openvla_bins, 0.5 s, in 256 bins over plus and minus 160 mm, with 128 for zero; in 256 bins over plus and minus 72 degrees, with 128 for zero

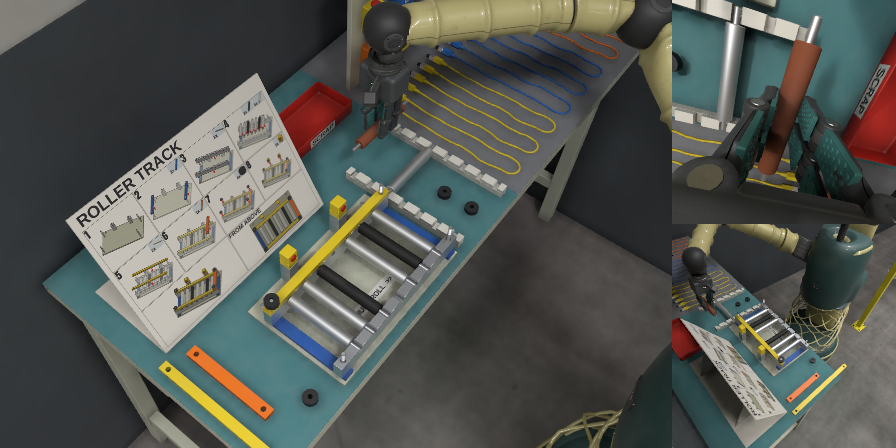R 89 -203 1431, 0 58 81, -77 -52 37, 22. Base. Camera 1151, 0 -58 -82

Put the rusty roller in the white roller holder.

128 145 156 128 127 127 27 128 128 128
